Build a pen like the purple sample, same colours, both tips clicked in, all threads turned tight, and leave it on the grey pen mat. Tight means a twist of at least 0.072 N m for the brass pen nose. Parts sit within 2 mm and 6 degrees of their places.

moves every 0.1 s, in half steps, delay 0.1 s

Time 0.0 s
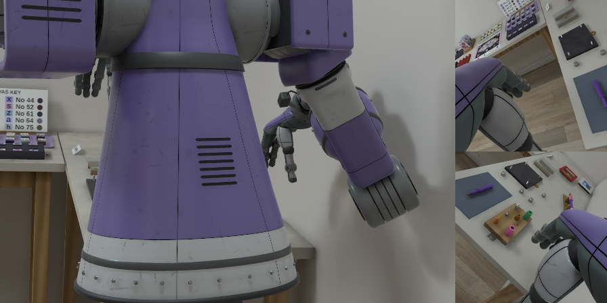C511 R530582622500600500452500587096t515488623i521606624m504606625r487607622e566570542 L442550615500600500548500413096t515512623i521394624m504394625r487393622e397519546

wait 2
Li501500500r500511501
Li502500500m501500500r500542494
Lm502500500r502564467
Li502500500r503552448
Lr503525455
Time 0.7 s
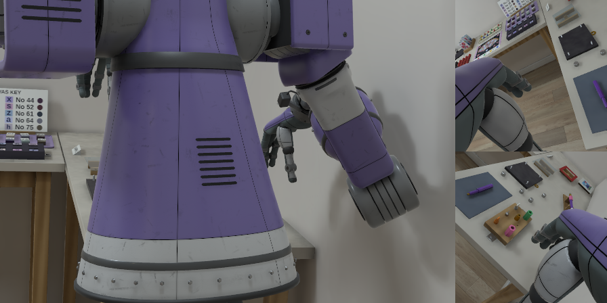C511 R530582622500600500452500587096t515488623i521606624m504606625r487607622e566570542 L442550615500600500548500412096t515512623i523395624m505394625r488435615e397519546

Lr501504475
hold
Lr500500496
hold
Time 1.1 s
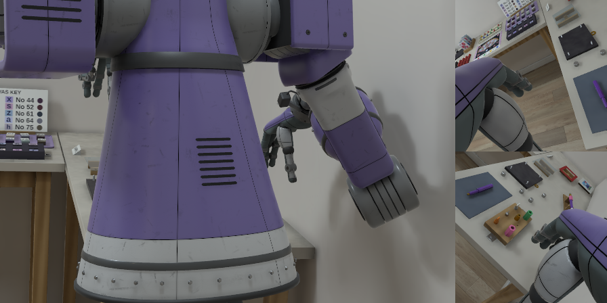C511 R530582622500600500452500588096t515488623i521606624m504606625r487607622e566570542 L442550615500600500548500412096t515512623i524395624m506394625r490460568e397519546

Ri501500500r500489501
Ri502500500m501500500r500458494
Rm502500500r502436467
Rm502500500r503448447
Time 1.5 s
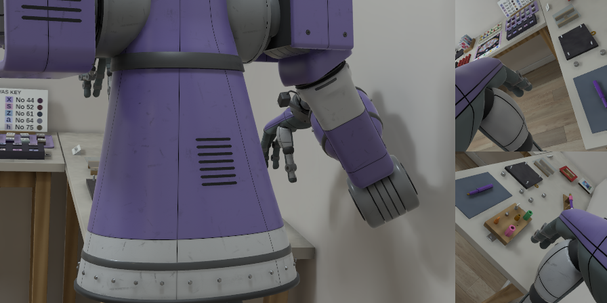C511 R530582622500600500452500588096t515488623i522605624m504606625r487579621e566570542 L442550615500600500548500412096t515512623i524395624m506394625r490460566e397519546

Ri501500500r502476456
Rr501496478
Rr500499493
Rr500500495
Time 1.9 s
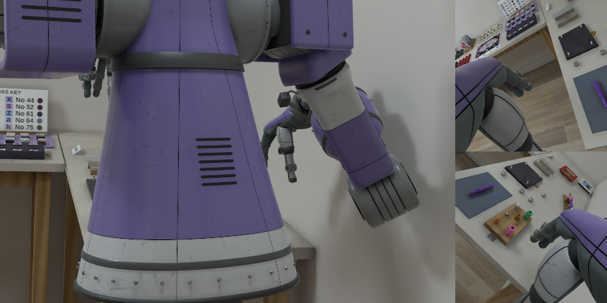C511 R530582622500600500452500588096t515488623i524605624m506606625r490540571e566570542 L442550615500600500548500412096t515512623i524395624m506394625r490460566e397519546

R500510498498500500500e515496499 L500512500498500500500e507536504
R502528498e533492497 L500532502e520594511
R502542498498500498500e544494496 L500548500496500499500e531632517
R500534500500500500500e541496499 L500536500500500500500e539628517
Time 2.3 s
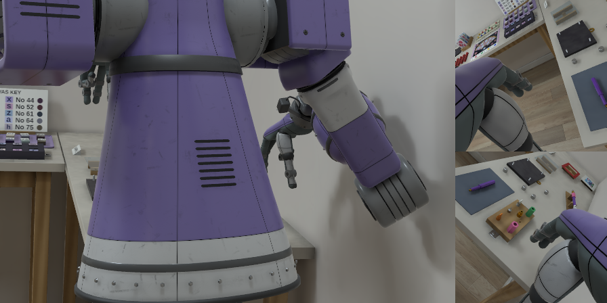C511 R530586622501600498452502588096t515488623i524605624m506606625r490540566e570569542 L442555615501600498548498412096t515512623i524395624m506394625r490460566e399528547

R504498501 L504498501500500500500e498496500
L508542502
R502510498498500500500
hold
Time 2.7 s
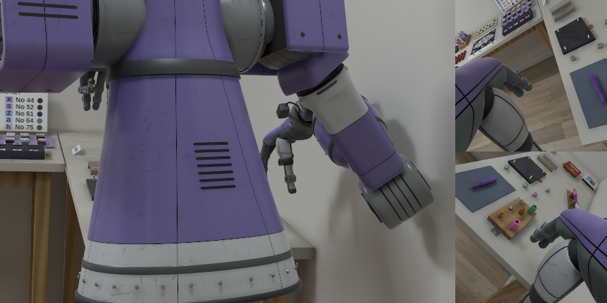C511 R530587622501600499452502588096t515488623i524605624m506606625r490540566e571569541 L442556615501600498548498412096t515512623i524395624m506394625r490460566e400535548

hold
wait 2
B501502498
B502504495
B503506492
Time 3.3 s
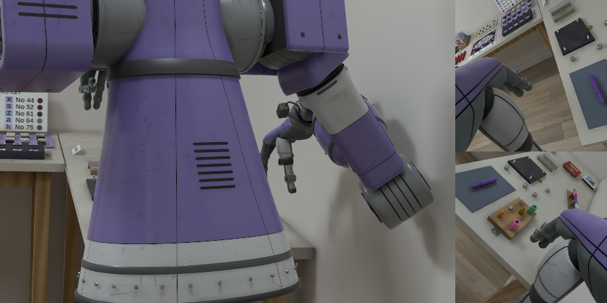C511 R530587622501600499452502588096t515488623i524605624m506606625r490540566e571569541 L442556615501600498548498412096t515512623i524395624m506394625r490460566e400535548

B504508490
B505510488
B505511486
B506512483
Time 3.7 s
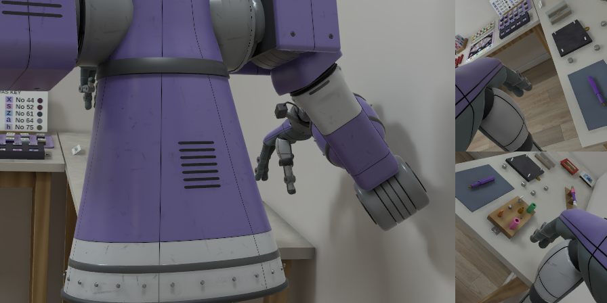C511 R530587620501600499455502589096t515488623i524605624m506606625r490540566e569569538 L442556616501600498545498411096t515512623i524395624m506394625r490460566e398535550

B507514480
B508516479
B509518477
B510520474
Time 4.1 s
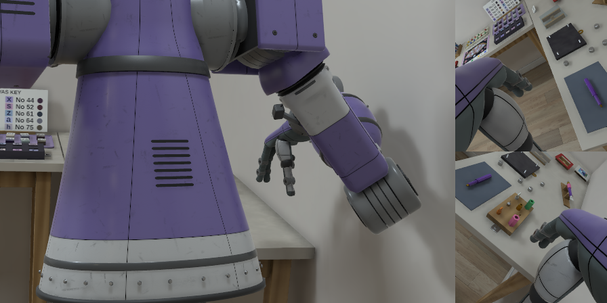C511 R530587617500600498460502592096t515488623i524605624m506606625r490540566e564569533 L442556618501600498540498408096t515512623i524395624m506394625r490460566e394535555

B511521472
B512523470
B512523469
B513525466
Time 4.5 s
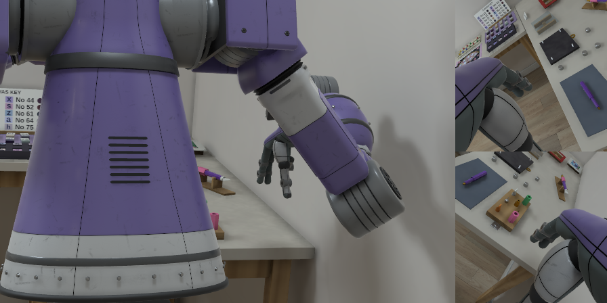C511 R529587612500600498468502595096t515488623i524605624m506606625r490540566e556569527 L441556621501600498532498405096t515512623i524395624m506394625r490460566e389535561

B513526464
B514528463
B515529461
B516531460
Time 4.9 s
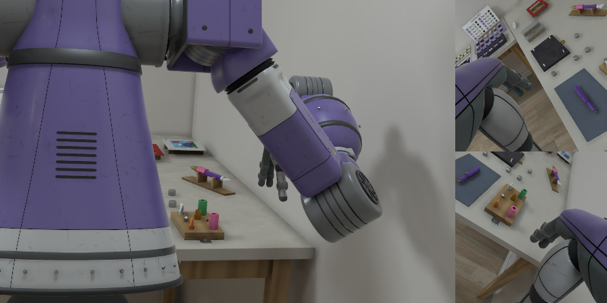C511 R528587606500600498478502598096t515488623i524605624m506606625r490540566e546569518 L442556625500600498521498402096t515512623i524395624m506394625r490460566e383535571

B517532458
B518533456
B518533455
B518535453
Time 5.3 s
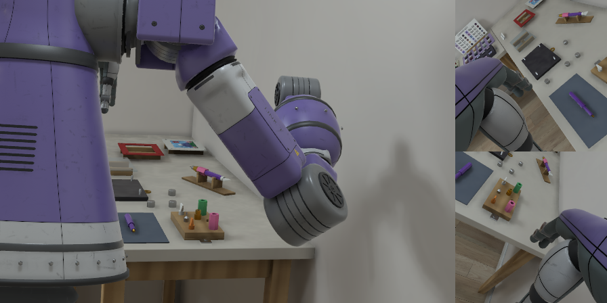C511 R525587600500600498491502600096t515488623i524605624m506606625r490540566e532569511 L442556629500600498509498400096t515512623i524395624m506394625r490460566e377535583

B519536451
B519536451
R500500502 B520537451
B520538450
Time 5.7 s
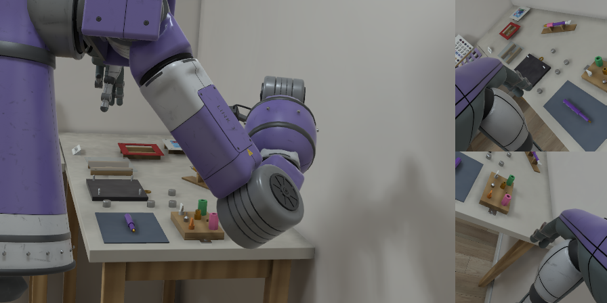C511 R522587593500600498505502600096t515488623i524605624m506606625r490540566e516569503 L444556634500600498494498400096t515512623i524395624m506394625r490460566e373535597

B521538448
B521539447
B521539448
B521540447
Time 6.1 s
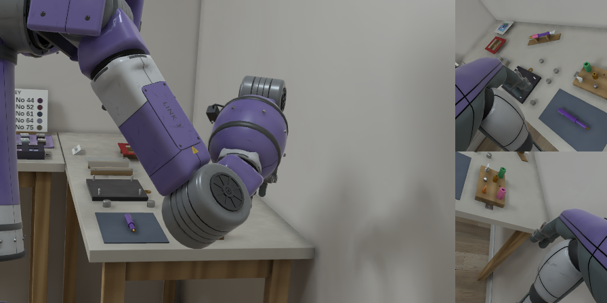C511 R517587586500600499521502598096t515488623i524605624m506606625r490540566e497569499 L446556639499600498479498402096t515512623i524395624m506394625r490460566e370535613

B521540446
B522540445
B522540446
B522541446
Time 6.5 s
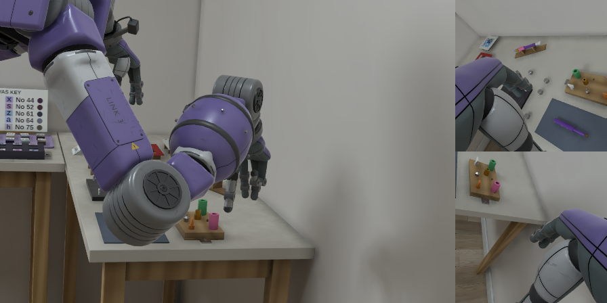C511 R510587580499600499536501593096t515488623i524605624m506606625r490540566e477569497 L449556643499600498463498407096t515512623i524395624m506394625r490460566e370535630

B522541445
B522540445
B522541445
B522540446
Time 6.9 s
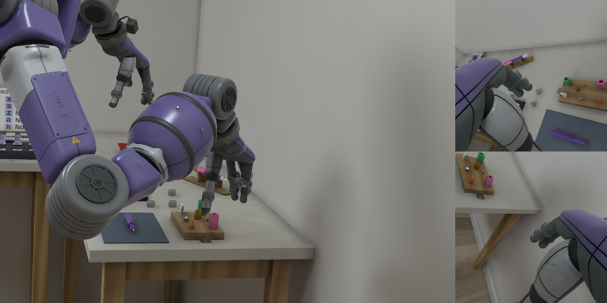C511 R503587575499600499551501586096t515488623i524605624m506606625r490540566e457569498 L453556647499600498449498414096t515512623i524395624m506394625r490460566e373535647

B522540446
B521539447
B521539448
B520539448
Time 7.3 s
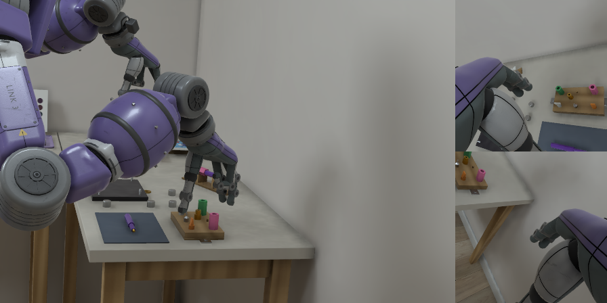C511 R495587571499600499564502577096t515488623i524605624m506606625r490540566e437569503 L457556651498600498436498424096t515512623i524395624m506394625r490460566e379535664

B520539448
B520537450
B520536451
B519535452
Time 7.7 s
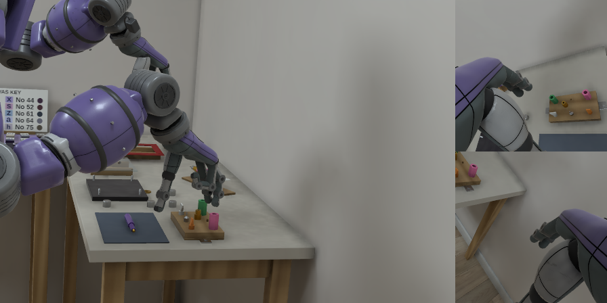C511 R487587569499600499575501566096t515488623i524605624m506606625r490540566e419569510 L462556653498600499425498434096t515512623i524395624m506394625r490460566e386535678

B519535453
B518534455
B517533457
B517532457
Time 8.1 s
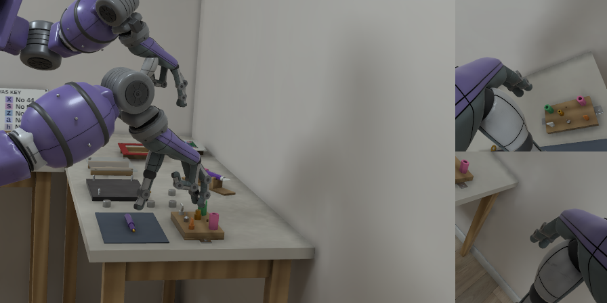C511 R480587568499600499583502555096t515488623i524605624m506606625r490540566e405569519 L466556655498600499416498445096t515512623i524395624m506394625r490460566e395535690

B516530459
B515529461
B514528463
B514528464
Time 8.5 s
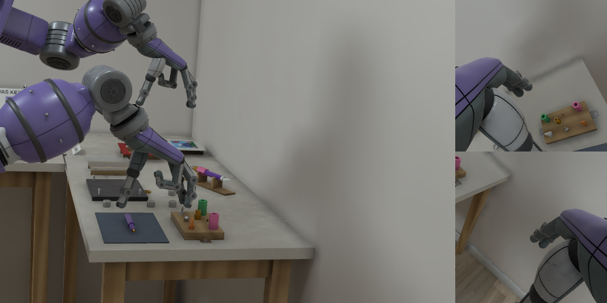C511 R473587567499600499590502545096t515488623i524605624m506606625r490540566e392569529 L470556656498600499410498456096t515512623i524395624m506394625r490460566e404535699

B513526466
B513524467
B512523469
B511521472
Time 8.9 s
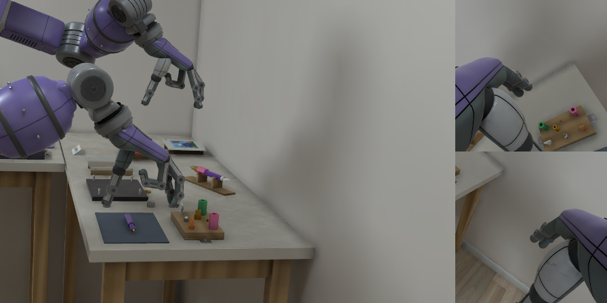C511 R468587568499600499594502535096t515488623i524605624m506606625r490540566e383569538 L474556656498600499406498465096t515512623i524395624m506394625r490460566e412535706

B510519474
B509518476
B508516479
B507515481
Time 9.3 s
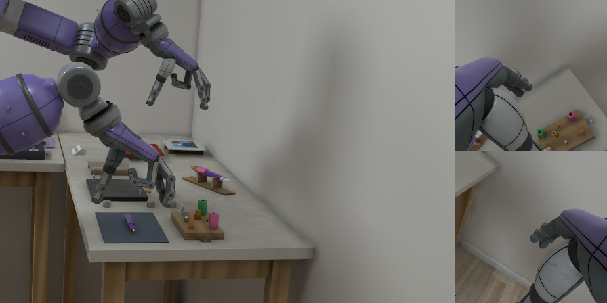C511 R464587569498600500596502528096t515488623i524605624m506606625r490540566e377569545 L477556656498600500404498472096t515512623i524395624m506394625r490460566e419535711

B506513483
B505511485
B505510487
B504508490
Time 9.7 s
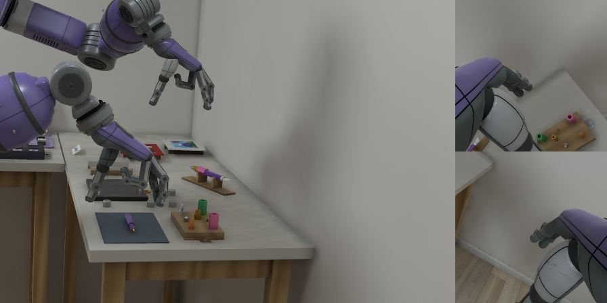C511 R461587569498600500597502523096t515488623i524605624m506606625r490540566e373569551 L478556656498600500403498477096t515512623i524395624m506394625r490460566e424535714

B503506492
B502504494
hold
hold
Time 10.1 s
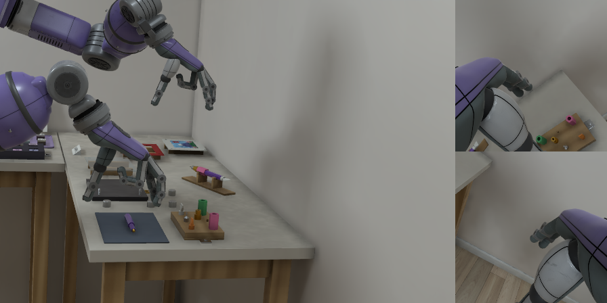C511 R460587570498600500598502521096t515488623i524605624m506606625r490540566e371569553 L479556656498600500402498479096t515512623i524395624m506394625r490460566e426535715

hold
R510498521t500504501i500493501m500496500 L483516504t500496501i500507501m500504500e496496520
R517496541t500510501i500487501m500490500 L469532509t500490501i500513501m500510500e493492533
R515496534t500511501i500486501m500488500 L477526509t500489501i500514501m500512500e494494527
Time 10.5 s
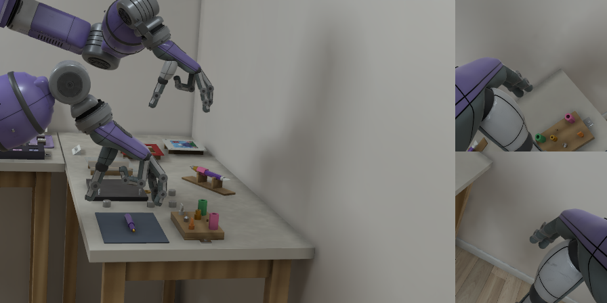C511 R461587572498600500598502521096t515490624i524601625m506604625r490540566e372569554 L477558656498600500402498479096t515510624i524399625m506396625r490460566e426534717

Rt500512500i500488500m500488500 Lt500488500i500512500m500512500
Rt500512500i500489500m500488500 L498500498t500488500i500511500m500512500
Rt500513500i500489500m500488500 Lt500487500i500511500m500512500
Rt500514500i500489500m500488500 Lt500486500i500511500m500512500
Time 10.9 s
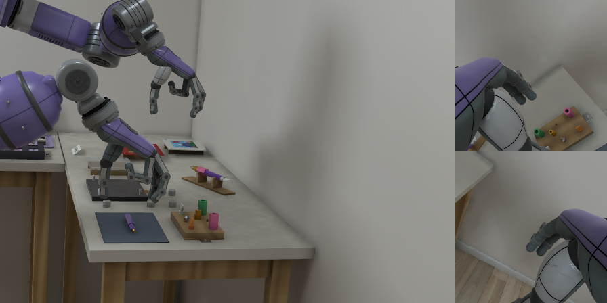C511 R463587575498600500598502521066t515505624i524585626m506589625r490540566e375570554 L475561657498600500402498479066t515495624i524415626m506412625r490460566e425534720

Rt500512500i500488500m500488500 Lt500488500i500512500m500512500
R502500502t500510500i500495500m500488500 Lt500490500i500510500m500512500
R506504512502496500500t500507500i500495500m500495500 Lt500491500i500506500m500507500
R510508527506490501500t500502500m500495500 Lt500498500i500503500m500505500
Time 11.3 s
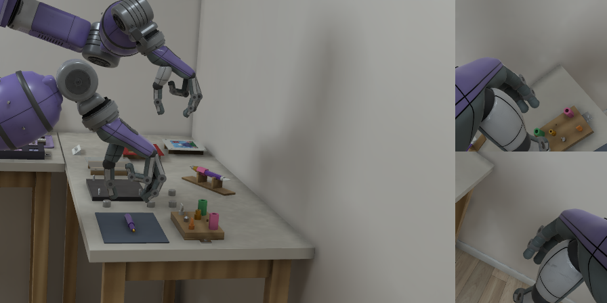C511 R463587576498600500598502521039t515519624i524573626m506574625r490540566e375570554 L475560657498600500402498479038t515481624i524429626m506427625r490460566e425534720

R517514543510486500500t500503500 Lt500497500m500503500
R524516557512482501500i500497499m500497499r500500499 Lt500499500i500502500m500502500
R527518572514478501500t499500500i500499500m500499500 Lt500494499i499504499m500503499r500499498
R530520587516472502500t500501500 Lt499500500i500500499m501500500r500499500
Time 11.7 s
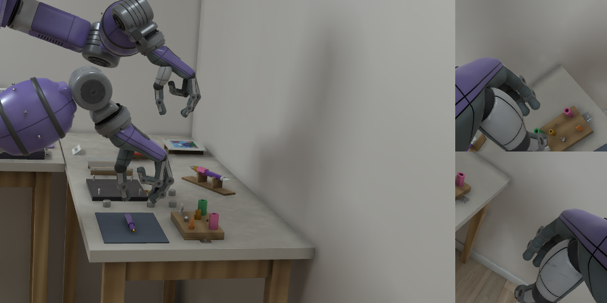C511 R467590586497600507594501533033t515522624i524570625m506570625r490540566e379571556 L475561657498600500402498479032t515477624i524431626m506430625r490460566e425534720

R530520601518468500500 Lt500499500i500499500
R531518616518464500500r500500501e557508527 Lr500500501
R528516623518462500500e564502527
R525514627518462500500e565498529
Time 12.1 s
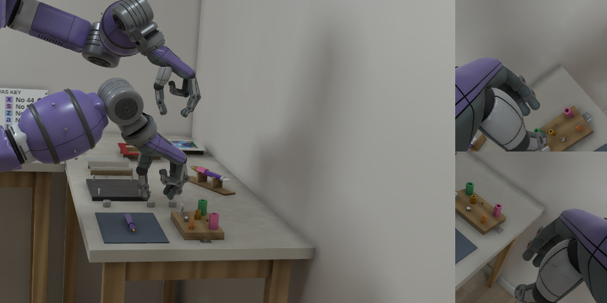C511 R473594609493598518584496555033t515523624i524570626m506570625r490540566e391573561 L475561657498600500402498479030t515476624i524431625m507430625r490459566e425534720

R520514632519460498500e569494532
R516512631517460498500e573488533
R512512622513462499500e573482533
R507510614509464498500e572476535
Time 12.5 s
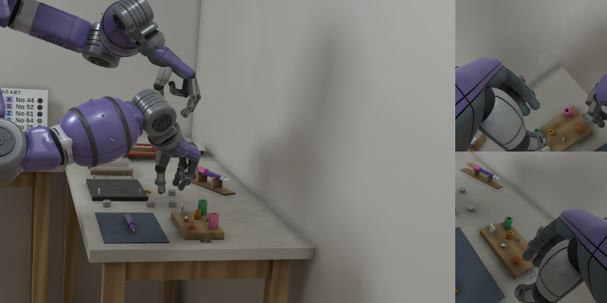C511 R477597637486595527564488576032t515523624i524570626m506570625r490540566e406571568 L475561657498600500402498479030t515476624i524431625m507430625r490459566e426534720

R506514602505466495500e570470534
R509518588501468494500e569464532
R510520572499472494500e567460529
R516520555495478493500e561456528
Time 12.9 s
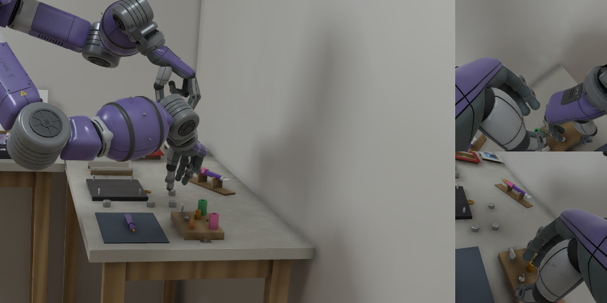C511 R479600658482595524543485589032t515523624i524570626m506570625r490540566e421565575 L475561657498600500402498479030t515476624i524431625m507430625r490459566e425534720

R522520538492482492500e555452527
R530520523488486489500e552450524
R535520508488490489500e545452520
R540516497488492489500e539454517
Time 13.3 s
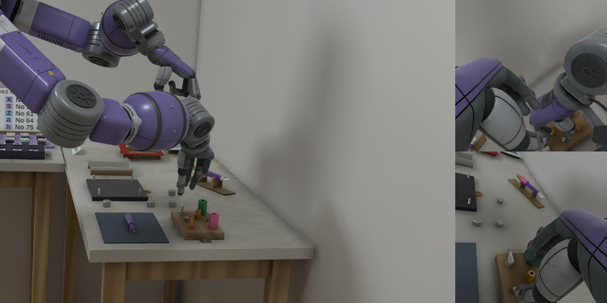C511 R484605665486598515530490595032t515523624i524570626m506570625r490540566e434555581 L475561657498600500402498479030t515476624i524431625m507430625r490459566e425534720

R543510489487494487500e533454516
R543510483487496487500e528460512
R543502481489498487500e523462509
R539502480490500490500e519468508
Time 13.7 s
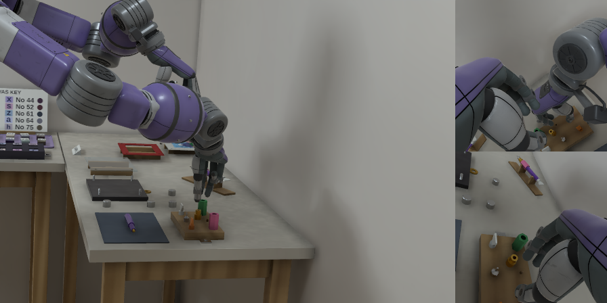C511 R494608662494600505526496597032t515523624i524570626m506570625r490540566e441545584 L475561657498600500402498479030t515476624i524431625m507430625r490459566e425534720

R531498482492500492500e513476505
R522498486495500495500e509482504
R514500491497500497500
hold
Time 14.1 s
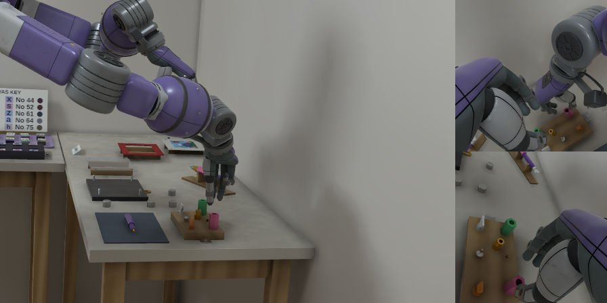C511 R500607658499600501526500597032t515523624i524570626m506570625r490540566e444540586 L475560657498600500402498479030t515476624i524431625m507430625r490459566e426534720

hold
hold
hold
hold
Re505484497
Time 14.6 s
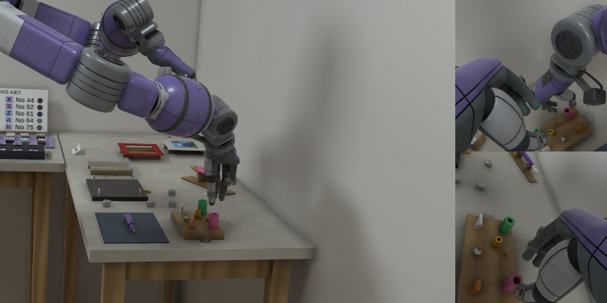C511 R500607658500600500526500597032t515523624i524570626m506570625r490540566e445539586 L475561657498600500402498479030t515476624i524431625m507430625r490459566e425534720

Re509474498
Re511472498
R500498500
hold
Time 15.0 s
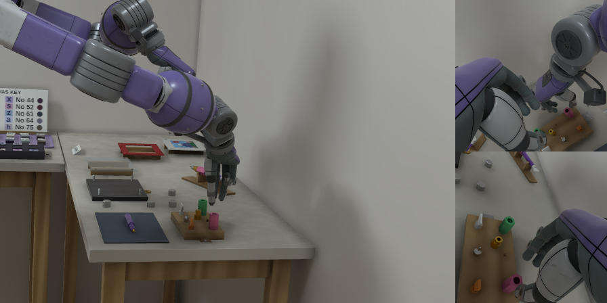C511 R500607658500600500526500597032t515523624i524570626m506570625r490540566e446535586 L475561657498600500402498479030t515476624i524431625m507430625r490459566e426534720

hold
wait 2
L500502500
L500512502
L498530502498500500500e487526501
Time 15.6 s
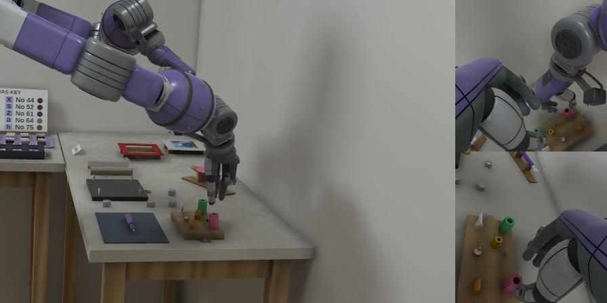C511 R500607658500600500526500597032t515523624i524570626m506570625r490540566e447535586 L475561657498600500402498479030t515476624i524431625m507430625r490459566e426534720

L495550503496500499500e477550501
L492566506496498499500e469566501
L486584507496496499500e459580501
L478596507e447588500
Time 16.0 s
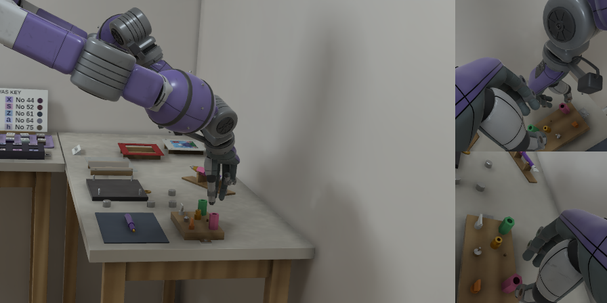C511 R500607658499600500526500597032t515523624i524570626m506570625r490540566e446535586 L474570658498600498402498479030t515476624i524431625m507430625r490459566e421543720

L469602509498498498500e434590500
L460602512500496498500e425588497
L454600514500496498500e419582496
L450592513502496498500e417572496
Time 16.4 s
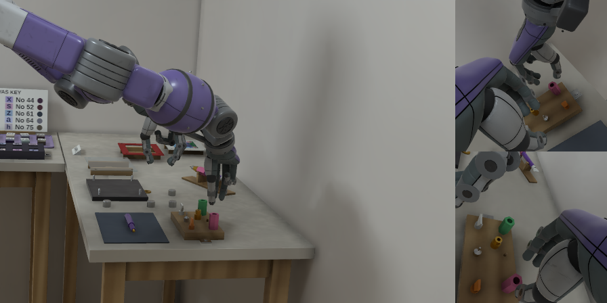C511 R500607658500600500526500597032t515523624i524570626m506570625r490540566e446535586 L468591660499600496403498477030t515476624i524431625m507430625r490459566e408562720

L450580513504498499500e421560495
L452566512504498499500e430548494
L459550509504498499500e444534495
L472532506e462520496
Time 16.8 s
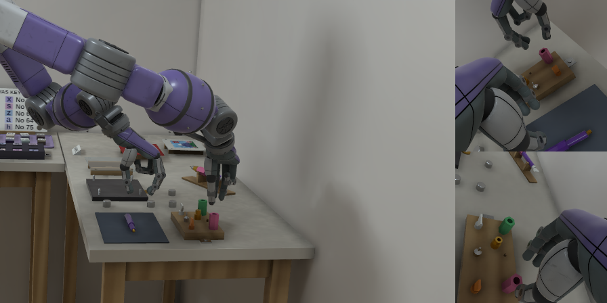C511 R500607658499600500526500597032t515523624i524570626m506570625r490540566e446535586 L457609663500600498403499475030t515476624i524431625m507430625r490459566e391575719

L487516503502500500500e480510498
R500502500
hold
hold
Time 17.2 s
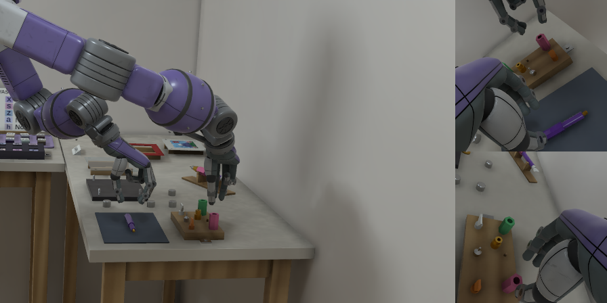C511 R500607658500600500526500597032t515523624i524570626m506570625r490540566e446535586 L453613664500600500403500474030t515476624i524431625m507430625r490459566e386578719

R500522500 L498516500
R500542500500502498500 L498532500
R500550500 L500542500
R502544500 L500542500
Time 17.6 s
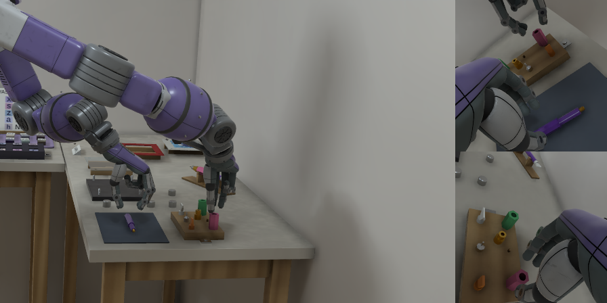C511 R500613658500600500526500596032t515523624i524570626m506570625r490540566e446537587 L453618664500600500403500474030t515476624i524431625m507430625r490459566e385578718

R500528500 L500540498
L498536498
L500520500
R500500500 L500506500
